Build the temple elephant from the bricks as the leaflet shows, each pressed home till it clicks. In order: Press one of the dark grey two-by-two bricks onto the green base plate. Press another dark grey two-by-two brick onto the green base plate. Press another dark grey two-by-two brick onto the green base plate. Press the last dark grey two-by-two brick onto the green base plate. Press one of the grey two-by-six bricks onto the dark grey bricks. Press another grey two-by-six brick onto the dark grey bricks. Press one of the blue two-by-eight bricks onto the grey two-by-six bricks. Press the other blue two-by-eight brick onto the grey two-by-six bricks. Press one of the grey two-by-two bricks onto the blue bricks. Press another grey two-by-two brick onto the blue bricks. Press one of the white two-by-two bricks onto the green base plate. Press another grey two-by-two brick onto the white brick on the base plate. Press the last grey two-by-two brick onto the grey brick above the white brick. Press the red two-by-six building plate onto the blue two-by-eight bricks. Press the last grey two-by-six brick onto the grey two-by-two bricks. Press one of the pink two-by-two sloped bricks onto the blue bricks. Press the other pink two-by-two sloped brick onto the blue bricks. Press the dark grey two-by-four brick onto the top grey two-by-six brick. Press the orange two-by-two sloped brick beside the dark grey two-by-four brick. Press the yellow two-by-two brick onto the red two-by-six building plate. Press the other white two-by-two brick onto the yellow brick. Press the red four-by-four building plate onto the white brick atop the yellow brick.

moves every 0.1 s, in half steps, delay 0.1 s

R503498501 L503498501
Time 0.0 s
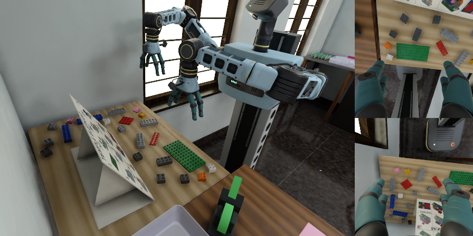C532 R475584495500600500571500429112t519434631i519566631m481566631r481434631e516529561 L516594418500600500429500571112t519566631i519434631m481434631r481566631e585551387

B501497505
B504490518
R502500499 L502500499 B509482535
B513474550
B516469560
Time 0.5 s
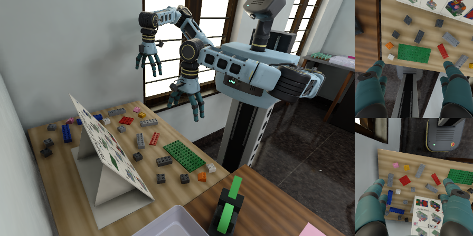C532 R472584490500600500575500433112t519434631i519566631m481566631r481434631e508529557 L516594415500600500425500567112t519566631i519434631m481434631r481566631e586551387

B517467564
B516468563
B514471556
B511477544
B507486529
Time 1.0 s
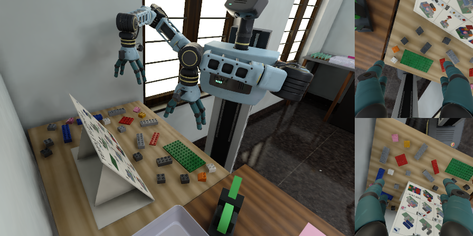C532 R454584462500600500589500454112t519434631i519566631m481566631r481434631e475529538 L515594400500600500411500546112t519566631i519434631m481434631r481566631e591551390

B503494512
hold
hold
hold
hold
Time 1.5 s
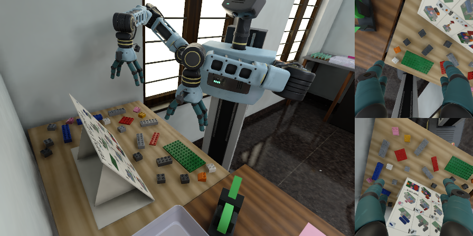C532 R453584458500600500590500457112t519434631i519566631m481566631r481434631e469528532 L516594398500600500410500543112t519566631i519434631m481434631r481566631e592551391

hold
hold
hold
L520498496
L538498488500498500500
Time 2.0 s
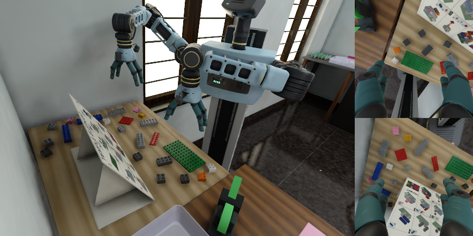C532 R452584457500600500590500457112t519434631i519566631m481566631r481434631e469529532 L516594398500600500410500543112t519566631i519434631m481434631r481566631e591551391

L566500475500494500500
L590500465500490500500
L611500459500488500500
L624498454500486500500
L630498453502484499500
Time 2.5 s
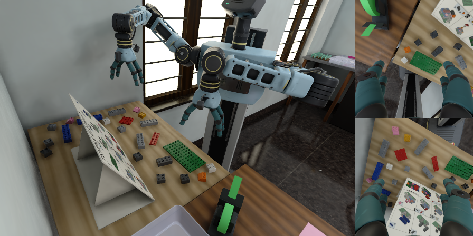C532 R452584457500600500590500457112t519434631i519566631m481566631r481434631e469529532 L532594391499600500407500538112t519566631i519434631m481434631r481566631e606552385

L632498452501482497500
L624498454501484497500
L613498460499488498500
L591500469499492498500
L568500476501494497500
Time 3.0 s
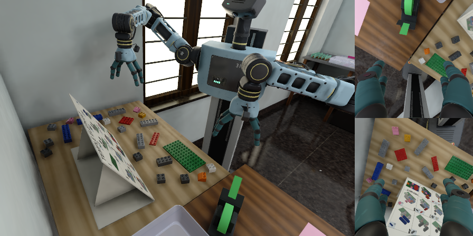C532 R452584457500600500590500457112t519434631i519566631m481566631r481434631e469529532 L559594380499600500404499527112t519566631i519434631m481434631r481566631e632554382

L540500487
hold
hold
hold
hold
hold
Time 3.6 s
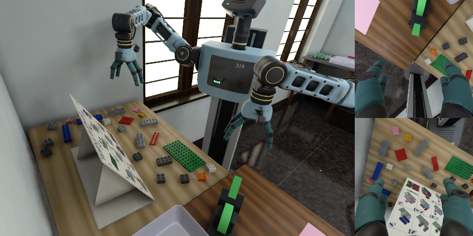C532 R452584457500600500590500457112t519434631i519566631m481566631r481434631e469529532 L565594378500600500403500525112t519566631i519434631m481434631r481566631e640556384

L503498501
L504498501
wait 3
R503500501
R503510501e499510498 L503508501e501506502
R503526501e499526498 L503526501e501522502
R501544502e497544499 L503544501e500540500
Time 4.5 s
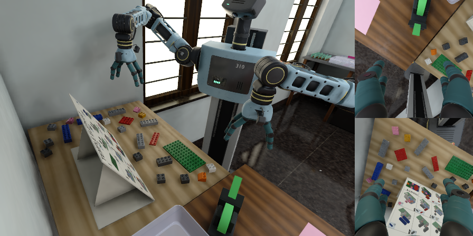C532 R452585457500600500590500457112t519434631i519566631m481566631r481434631e469529532 L565595378500600500403500525112t519566631i519434631m481434631r481566631e640556384

R501554502e497552499 L503556501e500552500
R503558501e497554499 L501560502e500556500
R503554501e499552498 L503554501e500554500
R503540501e501550497 L503542501e498548501
R503522501 Le498528501
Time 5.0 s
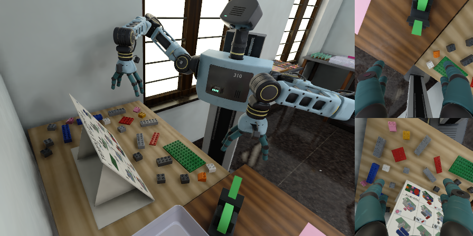C532 R452597457500600500590500457112t519434631i519566631m481566631r481434631e469540532 L565607378500600500403500525112t519566631i519434631m481434631r481566631e640566384

hold
hold
hold
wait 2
R497502499500496500500e492508494
R491506490501488502500e475524487
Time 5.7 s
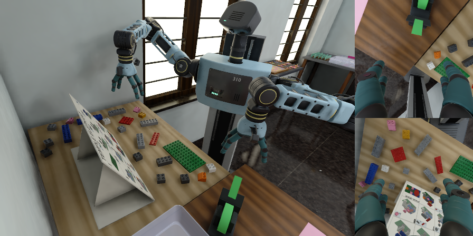C532 R452599457500600500590500457112t519434631i519566631m481566631r481434631e469544532 L565609378500600500403500525112t519566631i519434631m481434631r481566631e640570384

R479512479501476504500e455550477
R466522471502468506500e439578467
R453532471501468504500e433606462
R441542479499474503500e439628467
R435550493497484499500e454636473
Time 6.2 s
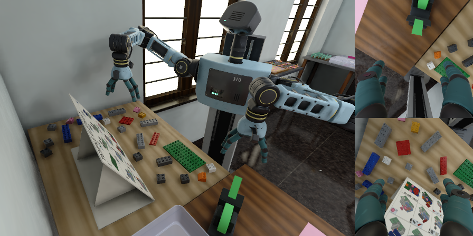C532 R447603453498600501596502473112t519434631i519566631m481566631r481434631e459556527 L566609377500600500403500525112t519566631i519434631m481434631r481566631e640570384

R438554511499494496500e469630482
R450550522501500496500e487604492 Le497500499
R469536520501502497500e496568493
R485520513
R497506505501502502500
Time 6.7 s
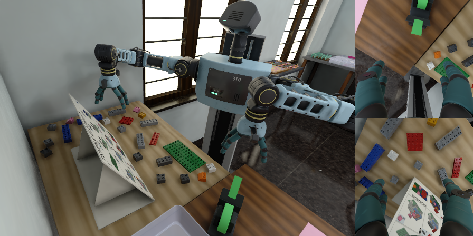C532 R434613454502600501598498480112t519434631i519566631m481566631r481434631e453582524 L565609378500600500403500525112t519566631i519434631m481434631r481566631e640569384

hold
hold
hold
hold
R503498503
R506496505
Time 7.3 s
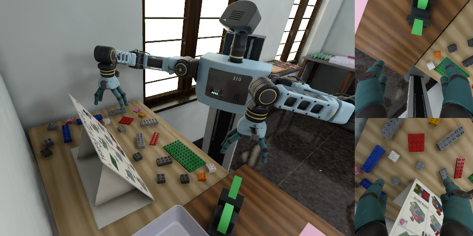C532 R433614454501600501598499479112t519434631i519566631m481566631r481434631e453583524 L565609378500600500403500525112t519566631i519434631m481434631r481566631e640569384

hold
hold
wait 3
R502498499
R503498497
R502496493498502501500e497494497
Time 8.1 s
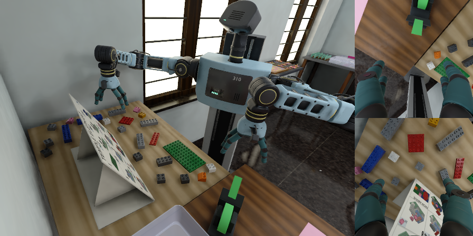C532 R434614455501600501598499479112t519434631i519566631m481566631r481434631e453584524 L565609378500600500403500525112t519566631i519434631m481434631r481566631e640569384

R501496489496502499500e496500495
R500494487494502500500e498504492
R500492485492504501500
R498492482492504502500e498498492 Le500498500
R498492480492504502500e495498491
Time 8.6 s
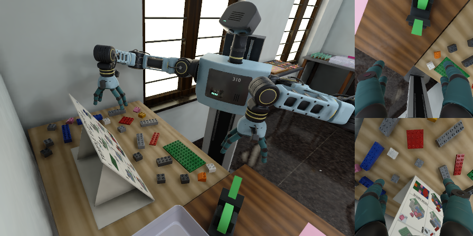C532 R433613452501600499597499478112t519434631i519566631m481566631r481434631e452583523 L565609378500600500403500525112t519566631i519434631m481434631r481566631e640570384

R495488478492504502500e496496489 Le498500501
R495488478492504501500e494496489
R495484478490506503500e497492490 Le501498502
R493484479490506503500e496492493
R492482482490506503500e498490492 Le496506501
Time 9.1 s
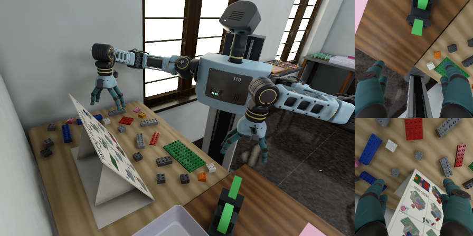C532 R432611447500600492597498474112t519434631i519566631m481566631r481434631e452582521 L565609378500600500403500525112t519566631i519434631m481434631r481566631e640569384

R493482483490506503500e498492492
R491480484491508505500e498488494 Le498506501
R489480487493508504500e500490494
R488482489493508504500e499488496 Le501500502
R489484491492506502500e499488498 Le501500502
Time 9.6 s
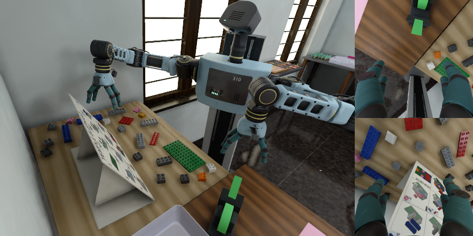C532 R429607442496599486595499469112t519434631i519566631m481566631r481434631e451579519 L565609378500600500403500525112t519566631i519434631m481434631r481566631e640570384

R489484493492506502500e502492499
R492484496495506504500e502494499
R493488498497506503500e499492498 Le499500503
R495490497497504503500
R497492499
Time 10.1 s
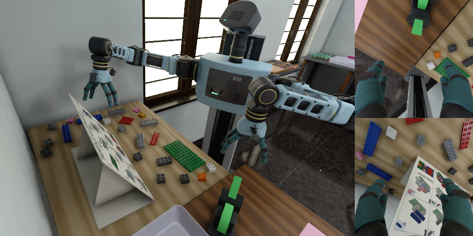C532 R427604441493598482593500464112t519434631i519566631m481566631r481434631e451577519 L565609378500600500403500525112t519566631i519434631m481434631r481566631e640570384

R500494500498502501500
hold
hold
hold
R498482501498500501500t500511500i500490500m500490500r500510500
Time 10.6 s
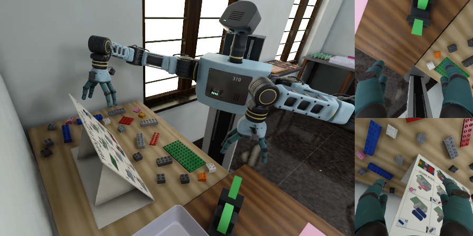C532 R426604440493598481593500463112t519434631i519566631m481566631r481434631e451577520 L565609378500600500403500525112t519566631i519434631m481434631r481566631e640570384

R490464501496500501500t500512500i500488500m500488500r500512500
R466452500492502502500t500511500i500489500m500489500r500511500
R439456500489502506500t500511499i500490499m500490499r500510499
R406476501485504507500t500511500i500489500m500489500r500511500
R380498500482506508500t500511500i500489500m500489500r500511500
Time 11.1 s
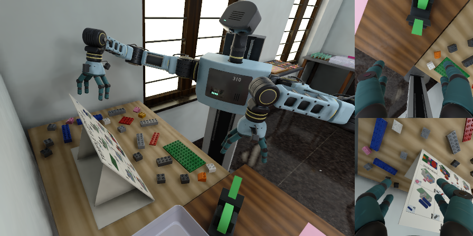C532 R420597440491597477593499462088t519448631i519553631m481553631r481447631e451576518 L565609378500600500403500525112t519566631i519434631m481434631r481566631e640570384

R365520499478508511500t500512500i500488500m500488500r500512500
R360530496475508514500t500512500i500489500m500489500r500511500
R360532490471510515500t500512500i500489500m500489500r500511500e498498473
R366530482471510515500t500512500i500489500m500489500r500511500e495494458
R387526467474510517500t500512500i500488500m500488500r500512500
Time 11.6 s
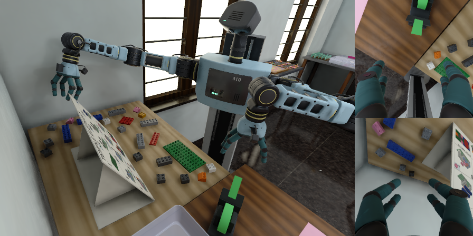C532 R389601439483590460591498458050t519469631i519535631m481535631r481465631e450576513 L565609378500600500403500525112t519566631i519434631m481434631r481566631e640570384

R410528449476508516500t500512500i500488500m500488500r500512500
R441546426476508516500t500506500i500487500m500487500r500513500
R467568410476510516500t500505500i500494500m500494500r500506500
R490588402476510516500i500494500m500494500r500506500
R505600402476508516500t500505499i500495498m500495498r500505498
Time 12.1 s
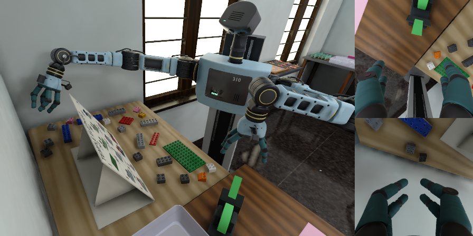C532 R372609427473581447588499453023t519481631i519520632m481520632r481480632e449577500 L565609378500600500403500525112t519566631i519434631m481434631r481566631e640570384

R512610412477508514500t500509497i500487495m500487495r500513495
R514612424480506510500t500500499i500498500m500498500r500502500
R511602448484504509500t500497501
R507584470
R507560489495502504500
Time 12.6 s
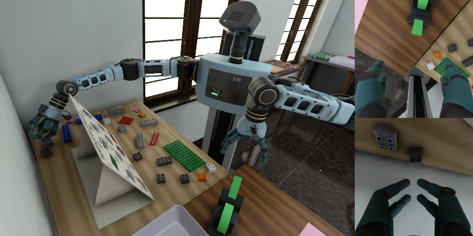C532 R373632408463569438586500449012t519485630i519514630m481514630r481486630e449586494 L565609378500600500403500525112t519566631i519434631m481434631r481566631e640570384

R506538498
R504520501i500501500m500501500r500499500
hold
hold
hold
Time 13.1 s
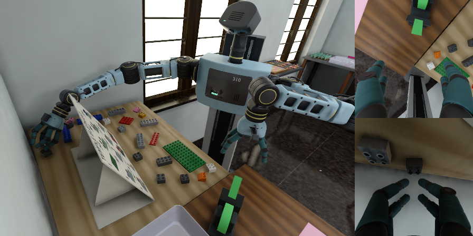C532 R373641406461567437585500448017t519483631i519516631m481516631r481484631e450590493 L565609378500600500403500525112t519566631i519434631m481434631r481566631e640570384

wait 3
R504496499
hold
hold
R503496501
hold
hold
R504510505498500501500
R504522507
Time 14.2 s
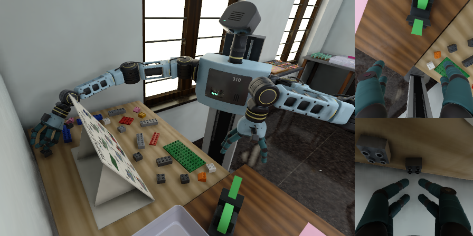C532 R373641406461567437585500448017t519483631i519517631m481517631r481483631e450590493 L565609378500600500403500525112t519566631i519434631m481434631r481566631e640570384

R504526505
R503518503
R504508501
R505502503
R509500508
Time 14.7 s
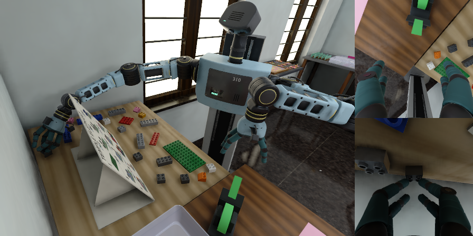C532 R373645407461567436585500448017t519483631i519517631m481517631r481483631e450592493 L565609378500600500403500525112t519566631i519434631m481434631r481566631e640570384

R512498513
R522498522
R531496530
R536498535
R539498536500500500500
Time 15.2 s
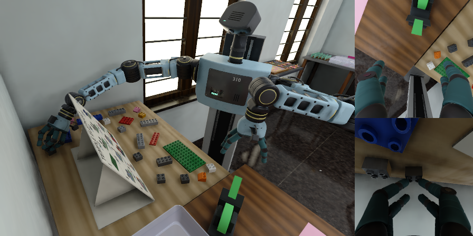C532 R377646411461567436585500448017t519483631i519517631m481517631r481483631e449590499 L565609378500600500403500525112t519566631i519434631m481434631r481566631e640570384

R532498530
R524498522
R514494512
R508488506
R503474503
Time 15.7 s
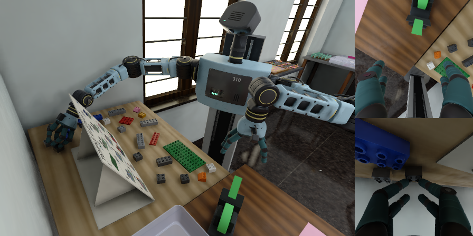C532 R382645416461566436585500448017t519483631i519517631m481517631r481483631e449588509 L565609378500600500403500525112t519566631i519434631m481434631r481566631e640570384

R503462501
R503458501
R503462501
R503476501
hold
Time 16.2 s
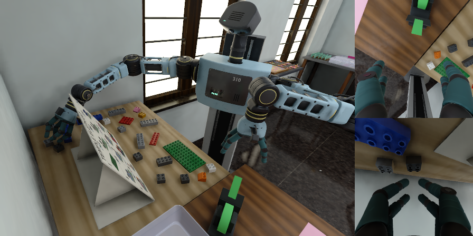C532 R382638416461567436585500448017t519483631i519517631m481517631r481483631e449586511 L565609378500600500403500525112t519566631i519434631m481434631r481566631e640570384

hold
hold
R501488496509500495500t500494500i500506500m500506500r500494500
R498484492518500490500t500486500i500514500m500514500r500486500
R497494490523500486500e496492449
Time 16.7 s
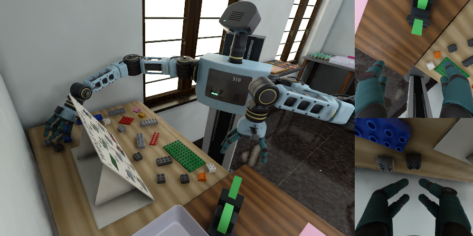C532 R382637415462569438585500448023t519480631i519519631m481519631r481481631e449585510 L565609378500600500403500525112t519566631i519434631m481434631r481566631e640570384

R499510492523498486500
R501520496517498493500
R502522499
R503514501
hold
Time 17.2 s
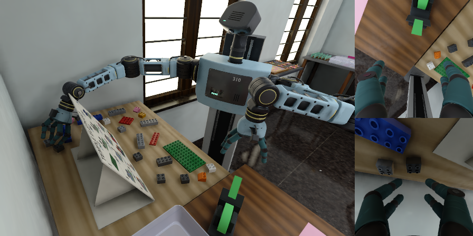C532 R381640414468579447586500449045t519469631i519530631m481530631r481470631e449585501 L565609378500600500403500525112t519566631i519434631m481434631r481566631e640570384

hold
hold
hold
R503510503499502498500t500503499i500496499m500496499r500504499
R503524503t500508499i500489498m500489498r500511498
R503534503t500503499i500495499m500495499r500505499
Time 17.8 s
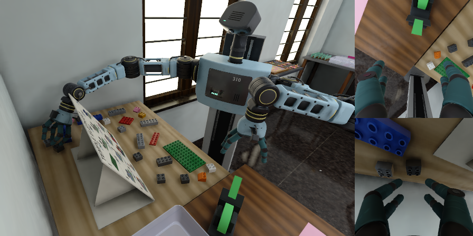C532 R382642415468579447586500448042t519471631i519529631m481529631r481471631e449585501 L565609378500600500403500525112t519566631i519434631m481434631r481566631e640570384

R503536501t500499501i500502501m500502501r500498501
R503530501t500497501i500505501m500505501r500495501
R504520501
R503510503
hold
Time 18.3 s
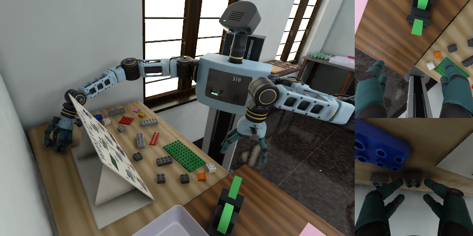C532 R382648415468579447585499448040t519472631i519528631m481528631r481472631e449588500 L565609378500600500403500525112t519566631i519434631m481434631r481566631e640570384

R503498501
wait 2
Rt500512500i500489500m500488500r500512500
hold
Rt500512500i500488500m500488500r500512500
Rt500505498i500493498m500495498r500505498
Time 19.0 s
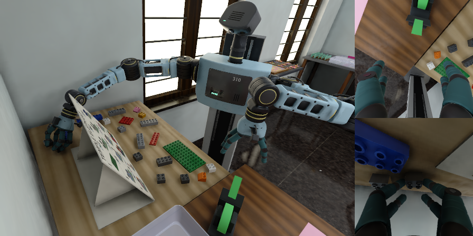C532 R382649415468579447585499448028t519479632i519523631m481521631r481479631e449588500 L565609378500600500403500525112t519566631i519434631m481434631r481566631e640570384

Rt500514494i500478491m500484493r500516493
Rt500522489i500465482m500473485r500527485
Rt500525487i500462479m500473483r500527483
Rt500527487i500460478m500479487r500521487
Rt500526488
